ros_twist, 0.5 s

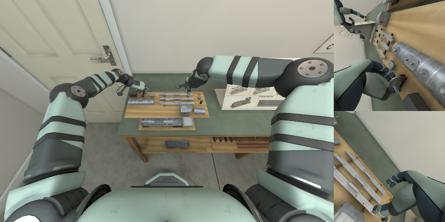R 595 -120 984, 0 -1 -100, 100 0 0, 58, tips 13 4 105, 20 74 105, 5 75 105, -8 34 55. L 667 168 898, 31 1 -95, -1 100 0, 20, tips 13 -23 104, 20 -56 105, 5 -56 105, -8 -34 55. Base. Head 0 55. Camera 128 0 1453, 57 0 -82, 0 -100 0

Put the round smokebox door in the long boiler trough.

right_twist: {linear: {x: 0.000, y: 0.000, z: 0.000}, angular: {x: 0.00, y: 0.00, z: 0.00}}
right_gripper: {position: 0.058}
right_thumb: {thumb_x: 0.000, thumb_y: 0.000, thumb_z: 0.000}
right_index: {index_x: 0.000, index_y: 0.000, index_z: 0.000}
right_middle: {middle_x: 0.000, middle_y: 0.000, middle_z: 0.000}
right_ring: {ring_x: 0.000, ring_y: 0.000, ring_z: 0.000}
left_twist: {linear: {x: 0.000, y: 0.000, z: 0.000}, angular: {x: 0.00, y: 0.00, z: 0.00}}
left_gripper: {position: 0.009}
left_thumb: {thumb_x: 0.000, thumb_y: -0.013, thumb_z: 0.000}
left_index: {index_x: 0.000, index_y: 0.013, index_z: 0.000}
left_middle: {middle_x: 0.000, middle_y: 0.014, middle_z: 0.000}
left_ring: {ring_x: 0.000, ring_y: 0.000, ring_z: 0.000}
cmd_vel: {linear: {x: 0.000, y: 0.000}, angular: {z: 0.000}}
head: {pan: 0.00, tilt: 0.00}
